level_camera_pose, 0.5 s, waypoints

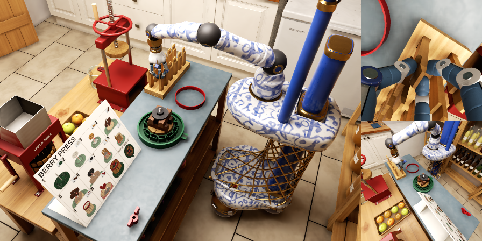R -95 1030 1265, 9 100 -4, -88 10 46, 12, tips 0 -15 147, 10 7 147, -12 8 147. Base. Camera 1164, 1 74 67, 100 -1 0
R476758566509600496412510546012t500500500i500500500m500500500 B500500500

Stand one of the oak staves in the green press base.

R476751566509600496412510547000t500512495i491494493m513491493
